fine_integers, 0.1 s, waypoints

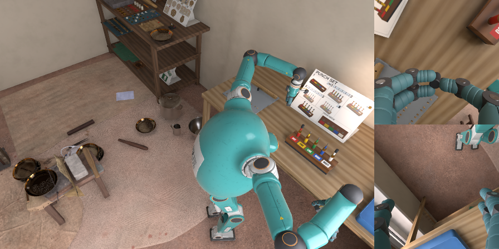R 277 -403 238, 0 0 -100, 0 100 0, 126, tips 0 -75 146, 12 74 147, -12 74 147. L 396 345 193, 5 6 -100, -41 -91 -7, 4, tips 0 12 129, 12 -9 130, -12 -9 130. Base. Camera -325 -768 1306, 5 66 -75, 100 -8 0
27738,-40250,23828,-30,-31402,-25,12610,0,-7490,14558,1152,7365,14673,-1151,7365,14673,39592,34486,19258,-30076,6413,-533,385,0,1180,12877,1151,-930,13038,-1152,-901,13035,0,0,0

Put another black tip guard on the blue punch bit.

27732,-40270,23841,-28,-31404,-38,12610,0,-7487,14559,1151,7360,14675,-1152,7360,14675,43047,27202,20258,-30029,6428,-192,0,0,636,12616,1152,-416,12778,-1152,-416,12799,23,62,-5
